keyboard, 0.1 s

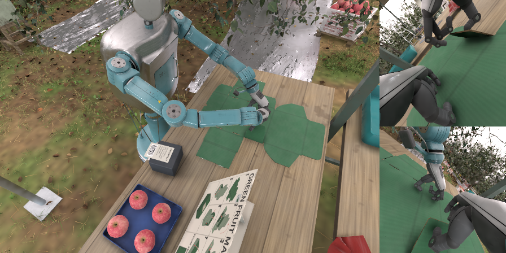R 282 756 603, 13 98 11, 77 -17 62, 29, tips 19 17 107, 16 78 108, 6 43 74. L 316 810 729, 4 100 3, -78 1 63, 30, tips 16 -16 107, 16 -78 108, 6 -44 74. Base. Camera 810, -5 78 63, 100 6 0

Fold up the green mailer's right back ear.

R> d2 f12 w5 z2 thumb -1 -1 0 L> z3
